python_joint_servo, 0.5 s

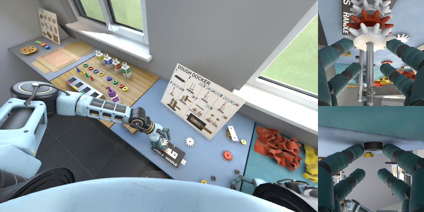R joints 37 81 -124 77 4 64 -85, 126 -369 27, 1 86 -51, -100 1 0, 21, tips 18 -16 131, 19 22 131, -19 17 131, -19 -16 131. L joints 78 36 -116 116 -97 34 59, 298 -16 124, -16 -55 -82, 96 -28 0, 39, tips 18 26 131, 19 -29 131, -19 -21 130, -19 21 130. Torso joints 815. Base. Camera 123 3 704, 56 4 -82, 6 -100 0
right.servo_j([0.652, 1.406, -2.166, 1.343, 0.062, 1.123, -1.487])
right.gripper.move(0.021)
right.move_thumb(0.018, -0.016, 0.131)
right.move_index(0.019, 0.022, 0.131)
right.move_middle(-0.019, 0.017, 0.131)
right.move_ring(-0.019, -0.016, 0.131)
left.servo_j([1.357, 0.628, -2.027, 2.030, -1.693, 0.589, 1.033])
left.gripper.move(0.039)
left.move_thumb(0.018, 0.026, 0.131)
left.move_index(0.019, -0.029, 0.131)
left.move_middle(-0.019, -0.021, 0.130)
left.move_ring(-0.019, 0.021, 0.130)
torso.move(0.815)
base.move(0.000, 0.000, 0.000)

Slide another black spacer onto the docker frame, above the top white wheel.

right.servo_j([0.651, 1.403, -2.164, 1.341, 0.067, 1.119, -1.493])
right.gripper.move(0.005)
right.move_thumb(0.018, -0.013, 0.130)
right.move_index(0.019, 0.017, 0.129)
right.move_middle(-0.019, 0.014, 0.130)
right.move_ring(-0.019, -0.013, 0.130)
left.servo_j([1.357, 0.627, -2.027, 2.029, -1.691, 0.590, 1.032])
left.gripper.move(0.045)
left.move_thumb(0.019, 0.032, 0.131)
left.move_index(0.019, -0.032, 0.131)
left.move_middle(-0.019, -0.031, 0.131)
left.move_ring(-0.019, 0.032, 0.131)
